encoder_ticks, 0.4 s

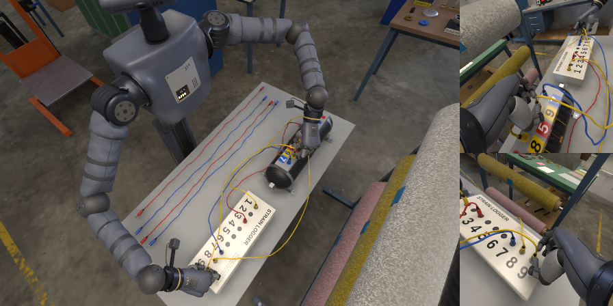R joints 9 51 -6 83 82 -61 -21, 504 -393 99, -11 33 -94, 95 31 -1, 6, tips 18 32 107, 18 62 108, 6 44 73, -10 41 62, -22 40 57. L joints 72 53 -88 100 96 -41 3, 516 131 194, -23 -26 -94, -74 67 0, 5, tips 18 -32 107, 18 -62 108, 7 -43 75, -10 -41 66, -22 -39 59. Torso joints 818. Base. Camera 661 -359 978, -38 37 -85, 78 63 -8
2147,2624,1978,2994,2983,1348,1813,6,18,32,107,18,62,108,6,44,73,-10,41,62,-22,40,57,2863,2646,1049,3182,3138,1578,2082,5,18,-32,107,18,-62,108,7,-43,75,-10,-41,66,-22,-39,59,818,0,0,2048

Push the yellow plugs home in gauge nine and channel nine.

2133,2638,1968,3042,2923,1375,1851,6,18,32,107,18,61,107,6,43,74,-10,41,66,-21,40,59,2887,2648,1028,3219,3038,1581,2154,5,18,-33,107,18,-61,108,7,-43,75,-10,-41,66,-21,-39,59,818,0,0,2048
